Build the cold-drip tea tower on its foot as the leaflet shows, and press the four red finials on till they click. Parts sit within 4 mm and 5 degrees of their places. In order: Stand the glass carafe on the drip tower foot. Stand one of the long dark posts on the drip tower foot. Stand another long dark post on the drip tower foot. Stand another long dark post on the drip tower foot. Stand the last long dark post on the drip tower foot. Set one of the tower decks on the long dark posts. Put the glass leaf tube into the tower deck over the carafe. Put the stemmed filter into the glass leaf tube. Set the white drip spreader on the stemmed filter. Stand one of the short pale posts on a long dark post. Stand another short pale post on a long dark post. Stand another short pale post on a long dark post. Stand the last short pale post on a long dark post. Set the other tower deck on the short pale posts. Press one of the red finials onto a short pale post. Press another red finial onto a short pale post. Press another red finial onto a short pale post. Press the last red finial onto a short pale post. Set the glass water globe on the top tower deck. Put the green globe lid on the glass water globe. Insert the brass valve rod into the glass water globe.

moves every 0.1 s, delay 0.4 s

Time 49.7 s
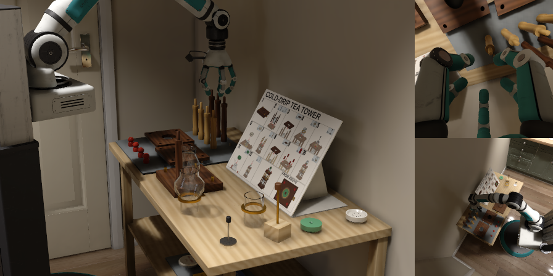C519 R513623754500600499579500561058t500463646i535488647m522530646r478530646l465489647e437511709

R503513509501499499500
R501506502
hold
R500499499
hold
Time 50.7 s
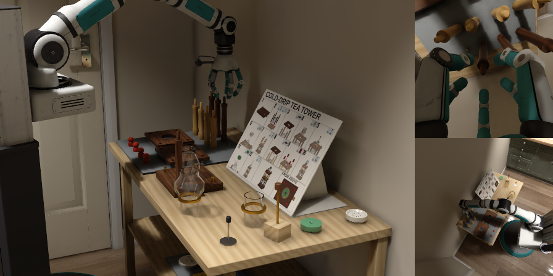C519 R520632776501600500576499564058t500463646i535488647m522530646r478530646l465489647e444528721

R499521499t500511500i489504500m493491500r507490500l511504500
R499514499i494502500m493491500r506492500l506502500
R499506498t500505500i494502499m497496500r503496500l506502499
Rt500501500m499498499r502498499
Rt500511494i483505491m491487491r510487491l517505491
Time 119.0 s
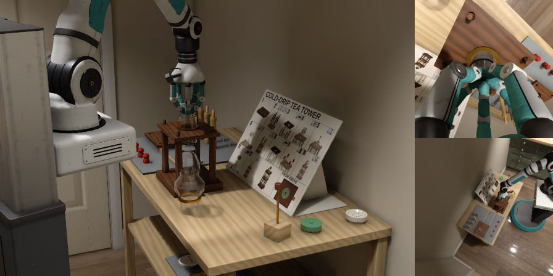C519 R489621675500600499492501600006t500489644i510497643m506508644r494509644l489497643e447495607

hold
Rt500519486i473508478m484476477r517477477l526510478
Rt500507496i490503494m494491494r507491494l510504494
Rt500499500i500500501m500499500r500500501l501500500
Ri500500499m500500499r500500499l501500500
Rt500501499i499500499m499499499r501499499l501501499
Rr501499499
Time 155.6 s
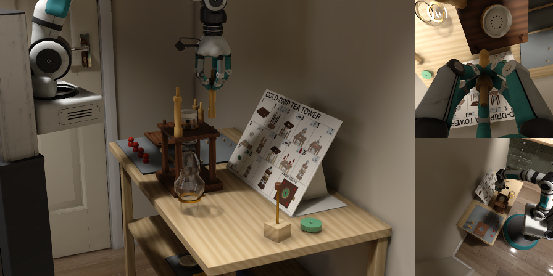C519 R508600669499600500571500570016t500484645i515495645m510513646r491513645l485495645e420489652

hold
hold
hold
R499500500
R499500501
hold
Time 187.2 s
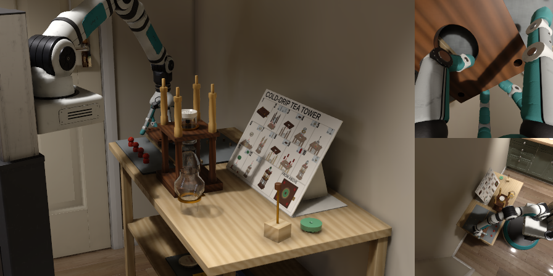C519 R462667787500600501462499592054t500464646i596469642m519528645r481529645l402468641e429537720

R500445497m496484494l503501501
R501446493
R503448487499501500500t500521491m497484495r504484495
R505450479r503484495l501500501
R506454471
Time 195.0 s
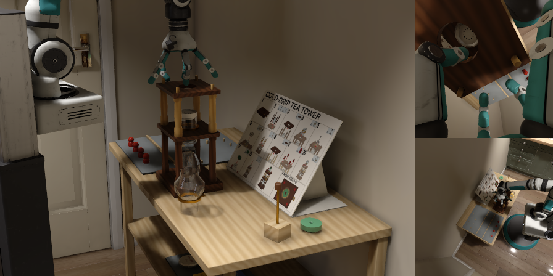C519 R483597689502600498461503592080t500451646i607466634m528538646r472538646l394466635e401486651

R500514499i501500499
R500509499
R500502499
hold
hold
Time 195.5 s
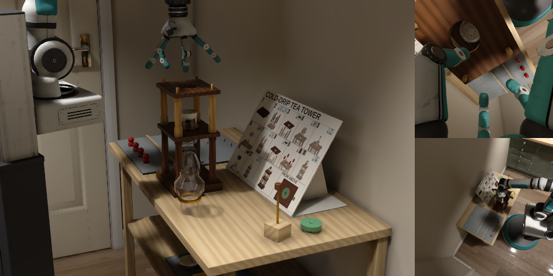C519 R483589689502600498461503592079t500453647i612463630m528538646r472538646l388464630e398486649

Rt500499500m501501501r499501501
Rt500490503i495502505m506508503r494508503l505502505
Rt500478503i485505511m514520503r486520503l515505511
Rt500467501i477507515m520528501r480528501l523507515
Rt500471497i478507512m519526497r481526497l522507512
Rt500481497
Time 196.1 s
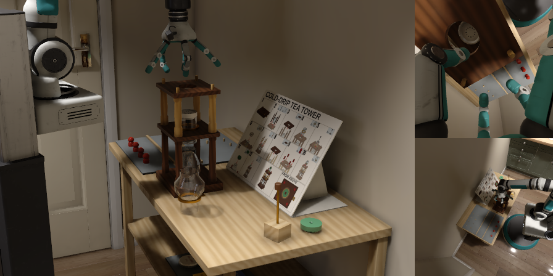C519 R483592689502600498461503592081t500452647i612464629m529539647r471539647l388464630e399486650

Rt500489497i494502503l506502503
hold
Rt500498500
R499498500t500507500i497501500m498498500r502498500l503501500
R498491501t500512500i494502500m496495500r504495500l506502500
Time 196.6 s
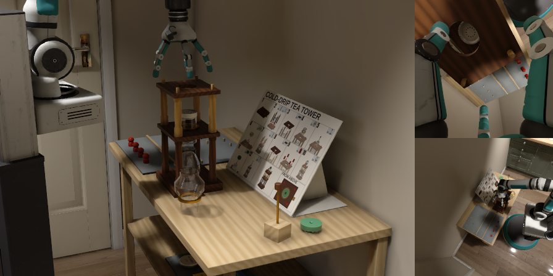C519 R483592689502600498461503592158t500413647i587472646m552572647r448572647l413472646e399486650

R494485504t500511500i491503500m495493500r505493500l509503500
R483486514501501500500t500509500i490503500m494492500r506492500l510503500
R472491524501502500500t500506500i490503500m494492500r506492500l510503500
R465501530500502500500t500505500i490503500m494492500r506492500l510503500
R463510533500502501500t500504500i490503500m494491500r506491500l510503500
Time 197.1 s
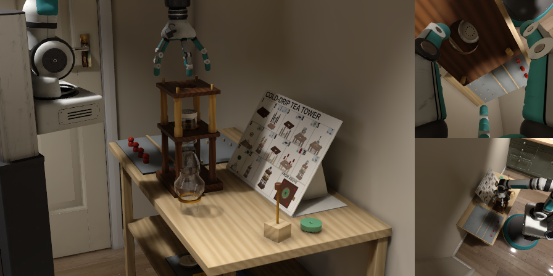C519 R482589690502600498461503592152t500419647i581474647m550569647r450569647l419474647e398486649

R463518532501502501500t500505500i490504500m494491500r506491500l510503500
R465525530501502501500t500506500i489504500m493491500r507491500l511504500
R470533526501503501500t500507500i489504500m493491500r507491500l511504500
R476541521501503501500t500508500i489503500m493491500r507491500l511504500
R483548514502503501500t500508500i489503500m493490500r507490500l511503500
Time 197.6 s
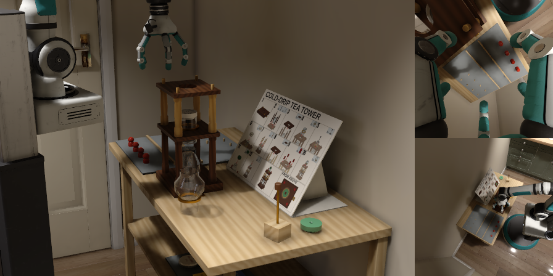C519 R466589705502600498464503593124t500428647i565479647m541556647r459556647l435479647e393486646

R490552509502503501500t500508500i489503500m493490500r507490500l511503500
R495553503501503501500t500508500i489504500m493490500r507490500l511504500
R498554500501503500500t500509500i489504500m493491500r507491500l511504500
R500554499501503500500t500510500i490503500m494492500r504494500l510503500
R501553498501503500500t500510500i495502500m497496500r503496500l505501500
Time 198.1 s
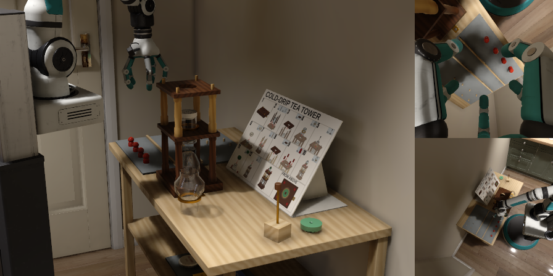C519 R452611717501600499469502595093t500440647i549484647m530542647r470542647l451484647e399486653

R501553498t500511500i496501500m498497500r503496500l504501500
R500552498501502500500m499498500r502497500
R500548498501502500500t500506500
R500542498501502500500t500503499i496501499m498496499r502496499l504502499
R500531498t500508497i489504496m493491496r507491496l511504496
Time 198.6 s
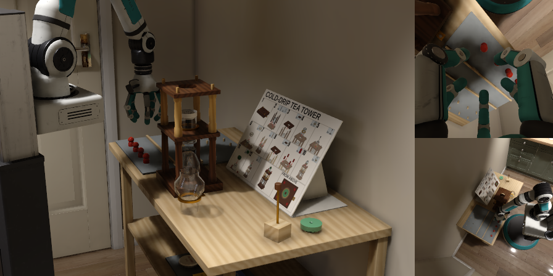C519 R451641718500600499475501597066t500455647i536488647m522531647r477531647l464488647e415492673

R500520498t500502500i501500500m500501500r500501500l499500500
R499509499i504499501m502503501r498503501
Rl494498502
R500499499
hold
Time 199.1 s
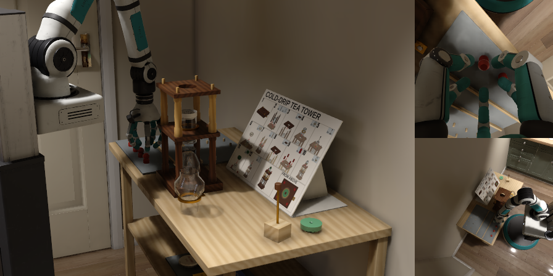C519 R451664718500600500477500597047t500466645i528491645m518524645r482524645l472491645e429504690

hold
R500500499t500501500
R500504498t500504500i497501500m498497500r502497500l504501500
R500509498t500508500i493502500m496494500r504494500l507502500
R500513499t500510500i491503500m494492500r506492500l510503500
R500514498t500511500i489504500m493491500r507491500l511504500
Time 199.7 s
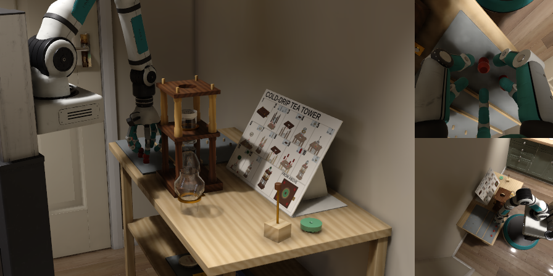C519 R451665718500600500477500597055t500464647i534489646m521529646r479529646l466489647e430506692

R500512498t500511500i489504500m493491500r507491500l511504500
R499509498t500511500i489504500m493490500r507490500l511504500
R499505499t500506500i495502500m497495500r503495500l506502500
Rt500504499i494502499m497495499r503495499l505501499
Rt500506497i493502496m495494496r505493496l508502496
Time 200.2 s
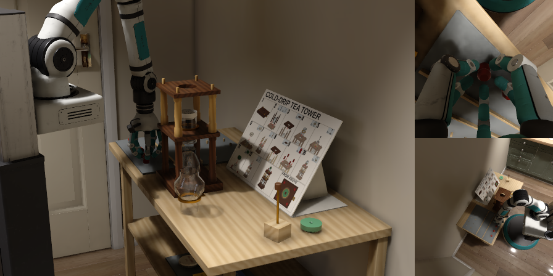C519 R451671717500600500477500597033t500477647i524492647m514520647r486520647l477493647e433510695

Rt500514491i482506488m488484488r512484488l519506488
Rt500520487i475508482m484478481r516478481l526508481
Rt500517489i478507485m485480484r515480483l523507484
Rt500518489i477508484m485479482r515479482l524507483
Rt500519488i475509482m483478481r516478481l526508481
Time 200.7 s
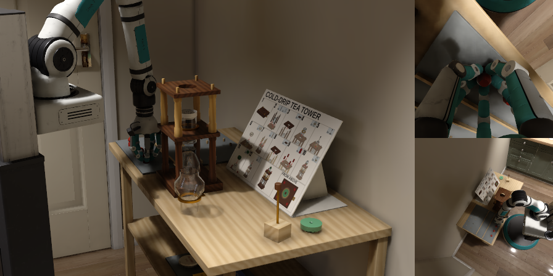C519 R451674717500600500477500597017t500484647i516495646m510514647r490513647l485495647e434512697

R500497499t500520487m483477480r517477480l527508480
R500491499
R500483499500501500500
R500472498500502500500
R500462498500503500500
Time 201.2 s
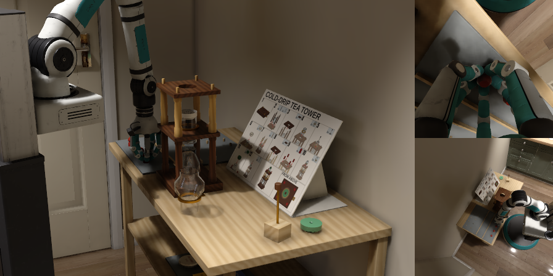C519 R451673717500600500477500597015t500486646i514495645m509513646r491512646l486496646e435512697

R500454499500505500500
R499449499500506500500
R500447499500507500500
R500448499500509501500
R500448499500510501500
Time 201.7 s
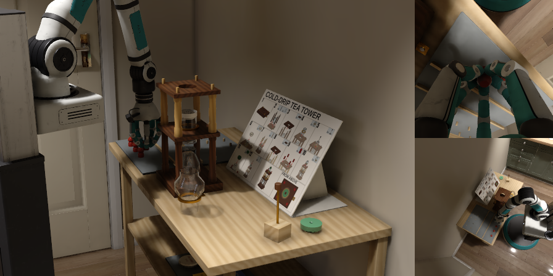C519 R451659717500600500481500598015t500486646i515495645m509513646r491512646l486496646e428504689

R500447499500510500500
R500447499500511500500
R501447499499513500500
R503448497499513501500i476510482l526507481
R507449494500513501500
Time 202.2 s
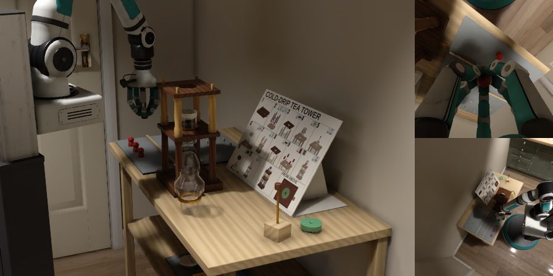C519 R451630717500600501497499600014t500486646i514495645m509513646r491512646l486496646e412490669

R514452488500514500500
R521457481500514500500
R528467474500513501500
R533477469499513501500
R537486466499514500500
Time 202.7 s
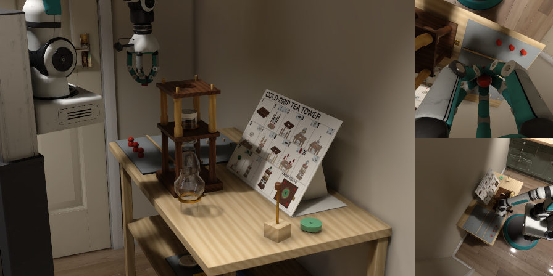C519 R453602716501600501521499598014t500486646i515495645m509513646r491513646l486496646e397486651

R539493464499513500500
R540497463499512500500
R540498464500512499500
R539498464500511499500
R539498463499510499500
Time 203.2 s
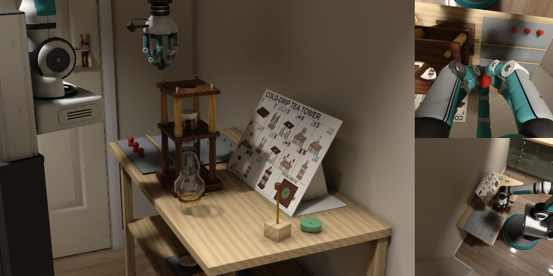C519 R470588700500600501545499589014t500486646i515495645m509513646r491513646l486496646e393486646

R540499463499509499500
R539500464499508499500i476511482m482477479l527506480
R536502467499507500500
R531504471499505500500
R522507479500504499500
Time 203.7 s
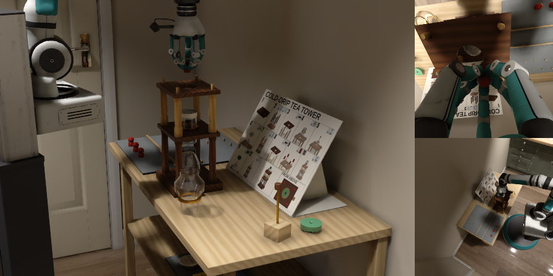C519 R491587681500600501563500578014t500486646i515495645m509513646r491513646l486496646e400486650

R513508487
R506505493499501499500
hold
hold
hold
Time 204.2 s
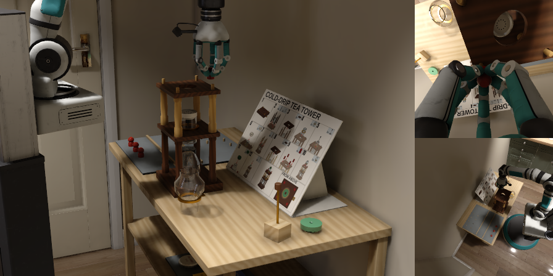C519 R507589666500600501571500570014t500486646i515495645m509513646r491512646l486496646e413488650

hold
hold
R499501500
R498504501
R498505501
R499504500
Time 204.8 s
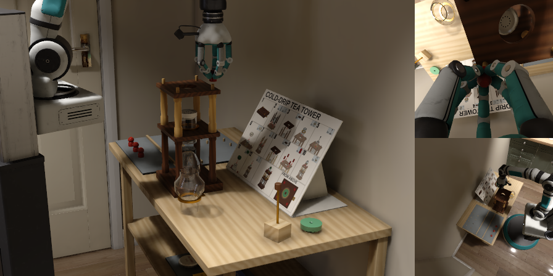C519 R508590665500600500571500570014t500486646i515495645m509513646r491512646l486496646e415488650

R499504499
R499505499
R499505499i477511483r518478480l526507481
R499505499
R499504499
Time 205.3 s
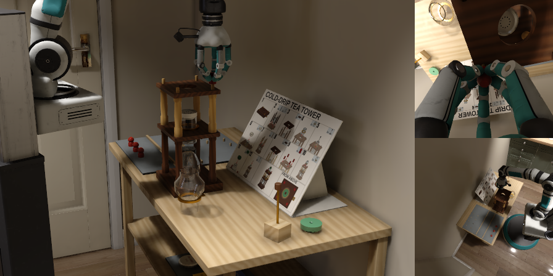C519 R508592665501600500571500570014t500486646i515495645m509513646r491512646l486496646e415488651

R499504500
R500504500
hold
hold
R499502499
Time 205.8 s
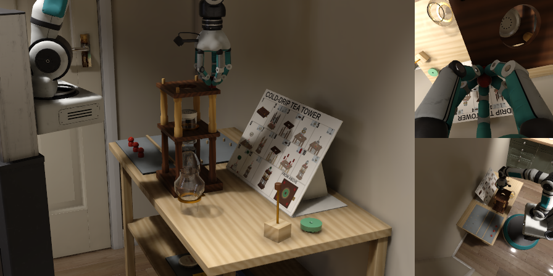C519 R508595665500600500571500570015t500486646i515495645m509513646r491513646l486496646e416488651

R499504499
R499506499
R499508500i477512483m482476478r519477479l527507480
hold
Rt500520487i476512482r519477478
R499503499t500521486i473509479r518476478l528509478
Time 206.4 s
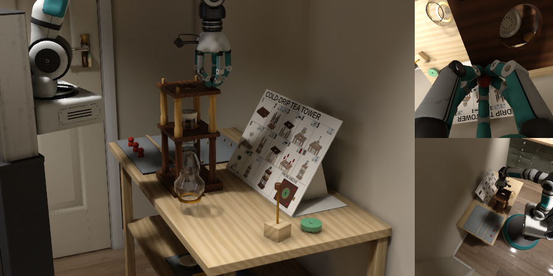C519 R508596665501600500571500570014t500486646i515495645m509513646r491512646l486496646e417488651

R499501499
R500500500
hold
hold
R499500499
Rt500516490i479508485m486481484r514481484l523506484
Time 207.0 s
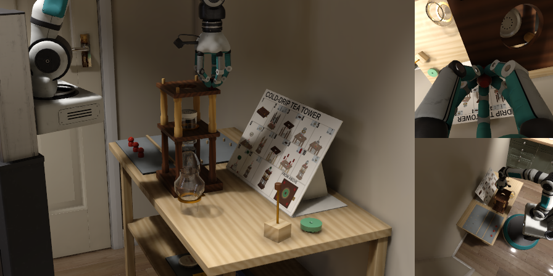C519 R508596665501600500571500570014t500486645i514495645m509513646r491512646l486496646e417489651

Rt500506497i492503496m495493496r505493496l508502496
Rt500499500i501500500m500501500r500500501l499500500
Rr500501500
Rt500500499m500500499r500500499
Rt500500499i500500499m500500499r500500499l500500499
Rt500497499i502499499m501502499r499502499l498499499
Rt500497500i502500500m501501500r500501500
R500494500t500495500i505499500m503503500r498504500l495498500
R499485500500499500500t500493501i508498501m504505501r496506500l493497501
R496474502500498500500t500490501i510497501m506508500r494508500l490496501
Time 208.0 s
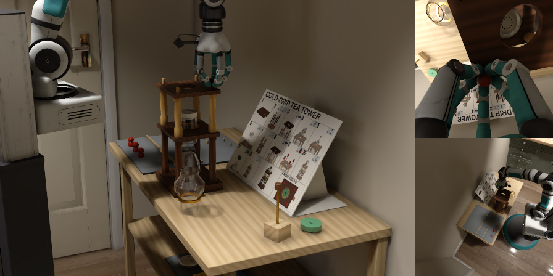C519 R508596665501600500571500570019t500484646i516494645m510515646r489514646l484496646e417489651

R492465506500498500500t500489501i512496502m507509501r493509501l489496501
R483467517500497500500t500489501i511496501m507509501r493509501l489496501
R473477528500495500500t500493500i507498500
R466493535500493501500i503499500l496499500
R464507537501492501500
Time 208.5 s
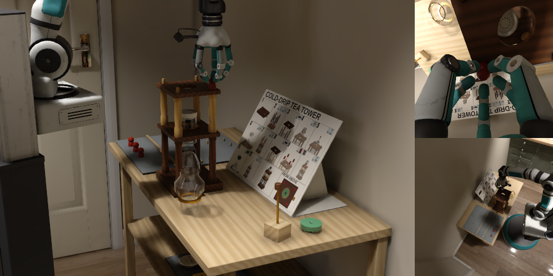C519 R507590666500600500570500571034t500475646i524492646m515520646r486520646l476493646e414488651

R465516536501491501500
R466519536501490500500
R466520536501490500500
R465520535500489501500
R465520535500488501500
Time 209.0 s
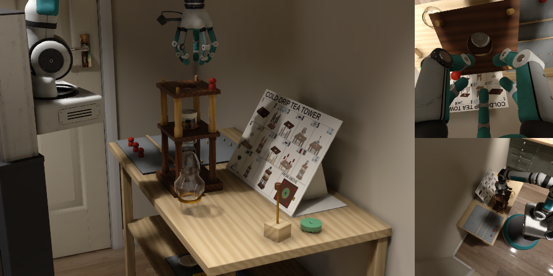C519 R493582681501600500562500578056t500464646i534489647m521529647r479529647l466489647e402486650

R466520536501488501500
R466520536501487501500
R466520536501487500500
R467522535501487500500
R468525533501487501500
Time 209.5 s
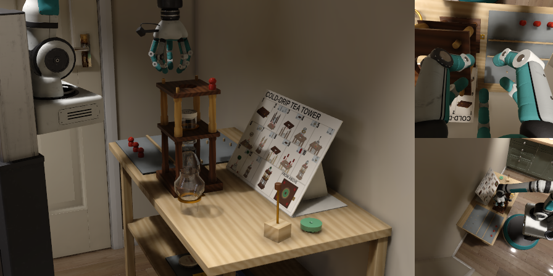C519 R474593702500600499545501589056t500464646i534489647m521529647r479529647l466489647e398486650

R471531530501487501500
R475537527501488501500
R480543521501488501500
R486548515501488501500
R492551508501489500500
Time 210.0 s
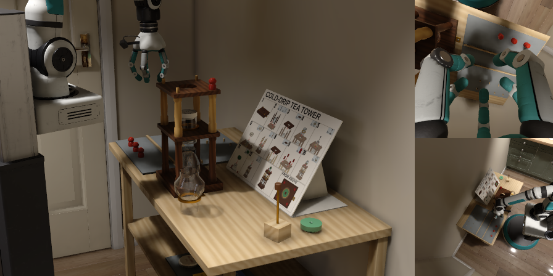C519 R455605721500600499522501598056t500464646i534489647m521529647r479529647l466489647e401486656

R496553503501490500500
R499554501501492500500
R500554499501493500500
R500550499501493500500
R500545499501494500500
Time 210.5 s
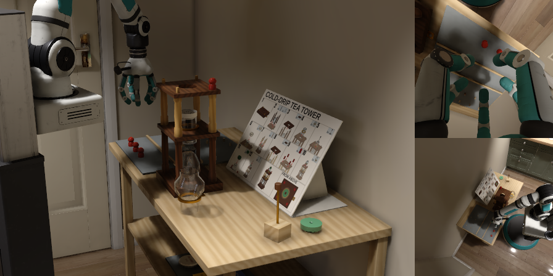C519 R445630732500600499500501600056t500464646i534489647m521529647r479529647l466489647e410491674

R500535498501496500500
R500524498
R500513498501499500500
hold
R500500499
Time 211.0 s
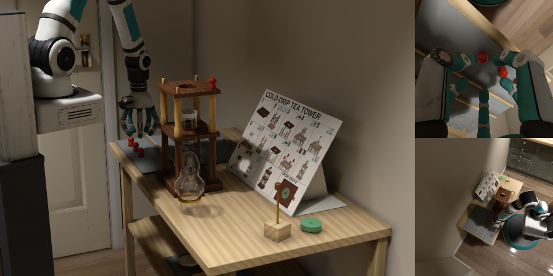C519 R445658733499600499486500599056t500464646i534489647m521529647r479529647l466489647e422504694

hold
Ri499500500m499499499r501499500l501500500
R501502499500500499500t500504500i496501500m497496499r503496500l504501500
R501507499t500507500i493502500m495493500r505494500l507502500
R500512499t500510500i490503500m493491500r506492500l510503500
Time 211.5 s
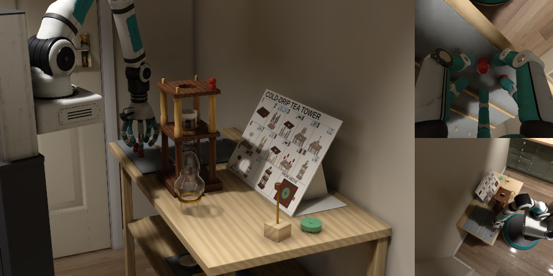C519 R445665733499600500483500599056t500464646i534489647m521529647r479529647l466489647e425509698

R500515498t500511500i489504500m493491500r506491500l511503500
R500513498t500511500i489504500m493491500r507490500l511504500
R500510499500500499500t500511500i489504500m493491500r507490500l511504500
R500505499t500505500i494502499m497495499r504495499l506502499
Rt500505500i495502499m497496499r503496499l505502499
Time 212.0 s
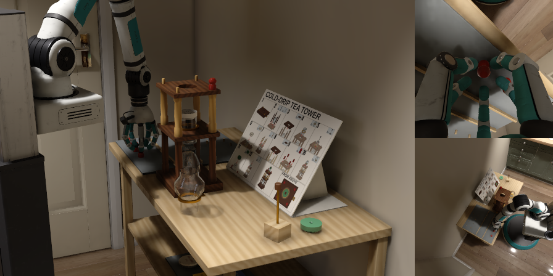C519 R445670733500600500483500599039t500473646i526491647m516521647r484522647l474491647e426511701

Rt500508496i488504493m492490493r508490493l512504493
Rt500518488i475508482m484478482r516478482l525508482
Rt500522483i469510475m480473474r520473474l531510475
Rt500519487i473509480m483476479r517476479l527508480
Rt500519487i472510479m482475477r518475478l528508479
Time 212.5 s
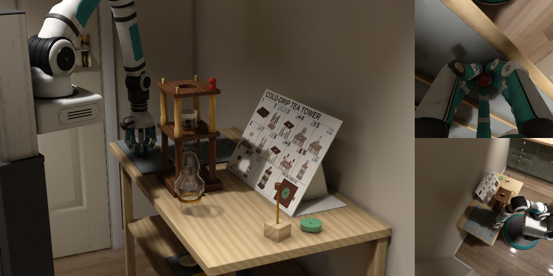C519 R445673733501600500483500599018t500484647i516495647m510514647r490514647l484495647e428514704

Rt500523484i468511474m479472472r521472473l532509474
Rt500523483i467512472m479471471r521471471l533510473
R500493499i468512473
R500485499
R500473499500501500500
R500461499500503500500t500523483i467512472m479471470l533510472
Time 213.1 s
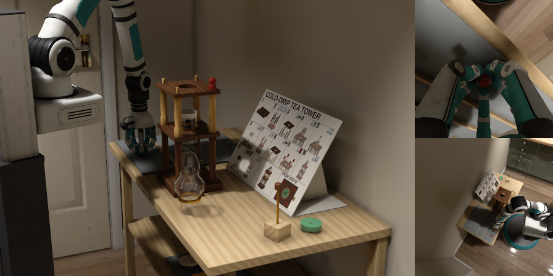C519 R445673733501600500483500599014t500486645i514495645m509512646r491512646l486496645e428514704

R499452498500505500500
R499447498500506501500r522471470
R500445499500507501500t500524483
R501445500500508500500m478470469
R500445499499509500500i467513472
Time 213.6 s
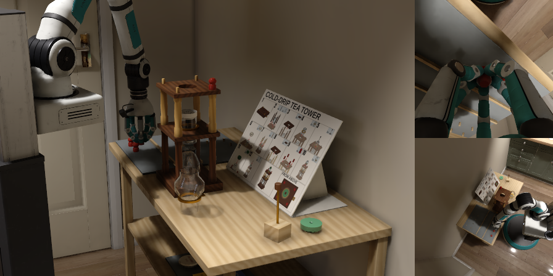C519 R445660733501600500487500599014t500486645i514495645m509512646r491512646l486496645e424506697

R500445499499511501500l533509472
R500444499500512501500
R501444498500512500500
R503445494500513500500
R505447489499513501500
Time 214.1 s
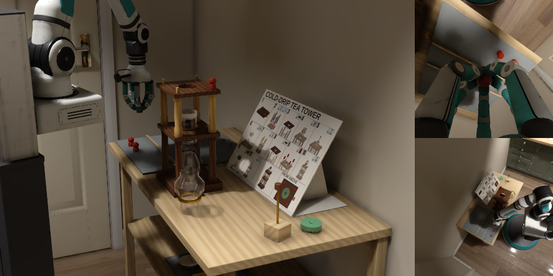C519 R445630733501600500502500600014t500486645i514495645m509512646r491512646l486496645e411492676

R510453479499513501500
R515460469500514500500
R519470460500514500500
R522481453499514500500
R524490450499514500500t500523483i468514472l533509473
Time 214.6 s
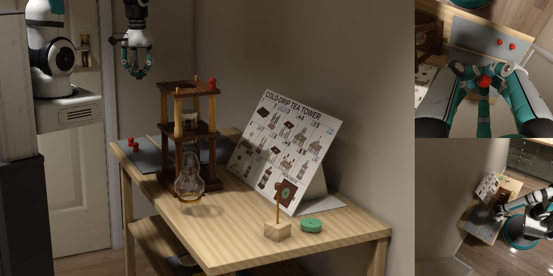C519 R447600729500600500525500597014t500486645i514495645m509512646r491512646l486496645e400486657

R525496450499513500500
R525498450499512500500
R525498449500512500500
R525498449500512500500
R525498449499511500500
